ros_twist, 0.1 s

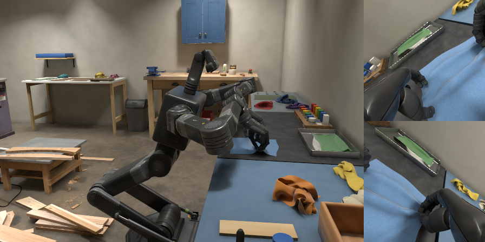R 435 -166 30, 2 7 -100, 100 2 2, 0, tips 17 44 122, 24 57 124, 6 55 124, -10 43 56, -22 42 51. L 421 38 26, 1 -6 -100, -100 3 -1, 52, tips 14 -13 124, 24 -80 126, 6 -81 125, -10 -41 66, -21 -39 59. Base. Camera 379 -1465 459, -20 95 -24, 98 21 -2

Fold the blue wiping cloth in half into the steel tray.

right_twist: {linear: {x: -0.003, y: 0.003, z: 0.002}, angular: {x: 0.00, y: 0.00, z: 0.00}}
right_gripper: {position: 0.000}
right_thumb: {thumb_x: 0.000, thumb_y: 0.000, thumb_z: 0.000}
right_index: {index_x: 0.000, index_y: 0.000, index_z: 0.000}
right_middle: {middle_x: 0.000, middle_y: 0.000, middle_z: 0.000}
right_ring: {ring_x: 0.000, ring_y: 0.000, ring_z: 0.000}
right_little: {little_x: 0.000, little_y: 0.000, little_z: 0.000}
left_twist: {linear: {x: -0.001, y: 0.000, z: -0.015}, angular: {x: 0.00, y: 0.00, z: 0.00}}
left_gripper: {position: 0.052}
left_thumb: {thumb_x: 0.000, thumb_y: 0.000, thumb_z: 0.000}
left_index: {index_x: 0.000, index_y: 0.000, index_z: 0.000}
left_middle: {middle_x: 0.000, middle_y: 0.000, middle_z: 0.000}
left_ring: {ring_x: 0.000, ring_y: 0.000, ring_z: 0.000}
left_little: {little_x: 0.000, little_y: 0.000, little_z: 0.000}
cmd_vel: {linear: {x: 0.000, y: 0.000}, angular: {z: 0.00}}
